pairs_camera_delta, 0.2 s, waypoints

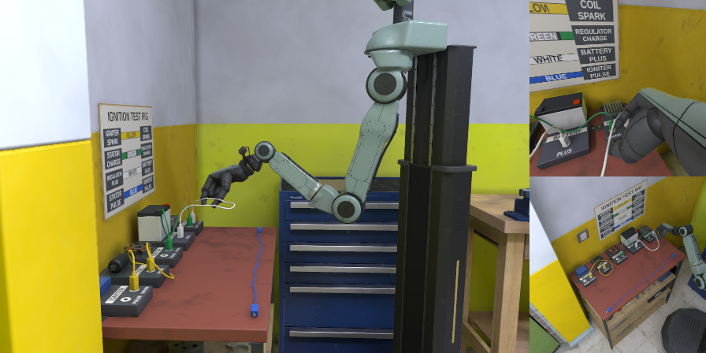R -190 89 1516, -38 86 -35, -80 -10 60, 13, tips 20 33 148, 20 80 150, 8 50 87, -13 48 79. Base. Camera 413, 0 -99 -14

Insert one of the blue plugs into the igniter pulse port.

position x=+19 y=+1 z=-49 rotation rx=-1.6 ry=-3.5 rz=-0.6 grip=-1 thumb thumb_x=+0 thumb_y=+2 thumb_z=+0 index index_x=+0 index_y=-2 index_z=+0 middle middle_x=-1 middle_y=+2 middle_z=+2 ring ring_x=+0 ring_y=+0 ring_z=+1 | base forward=+0 left=+0 turn_left=+0.0
